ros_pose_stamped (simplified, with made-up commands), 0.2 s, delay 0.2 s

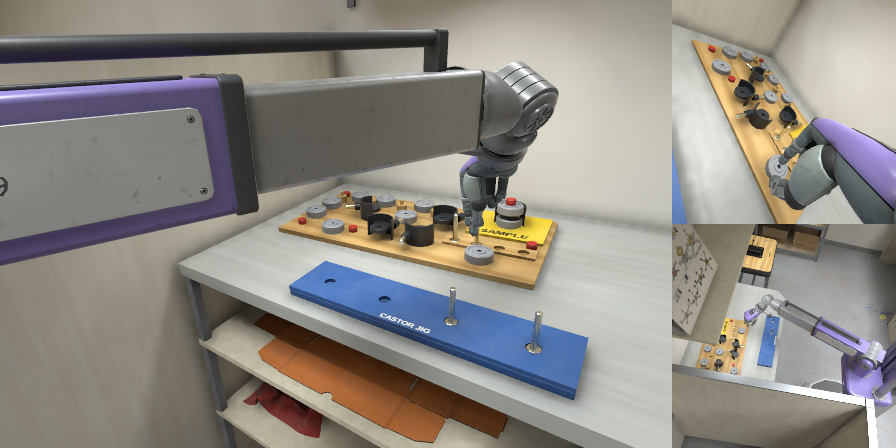R 773 -229 103, -1 0 -100, 88 48 -1, 4, tips 15 31 122, 15 64 123, 7 37 86, -9 32 78, -18 32 70. Base. Camera 167 -401 365, 74 55 -39, 57 -82 -7
pose: {position: {x: 0.7726, y: -0.2286, z: 0.1032}, orientation: {x: -0.509, y: -0.861, z: 0.002, w: 0.005}}
gripper: {position: 0.0045}
thumb: {thumb_x: 0.0151, thumb_y: 0.0310, thumb_z: 0.1222}
index: {index_x: 0.0154, index_y: 0.0643, index_z: 0.1225}
middle: {middle_x: 0.0066, middle_y: 0.0366, middle_z: 0.0861}
ring: {ring_x: -0.0085, ring_y: 0.0316, ring_z: 0.0783}
little: {little_x: -0.0178, little_y: 0.0324, little_z: 0.0698}
base: {forward: 0.0000, left: 0.0000, turn_left: 0.000}

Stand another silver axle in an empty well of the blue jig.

pose: {position: {x: 0.8680, y: -0.2127, z: 0.0970}, orientation: {x: -0.510, y: -0.860, z: 0.000, w: 0.000}}
gripper: {position: 0.0049}
thumb: {thumb_x: 0.0152, thumb_y: 0.0308, thumb_z: 0.1222}
index: {index_x: 0.0152, index_y: 0.0642, index_z: 0.1228}
middle: {middle_x: 0.0066, middle_y: 0.0367, middle_z: 0.0863}
ring: {ring_x: -0.0083, ring_y: 0.0310, ring_z: 0.0773}
little: {little_x: -0.0176, little_y: 0.0323, little_z: 0.0701}
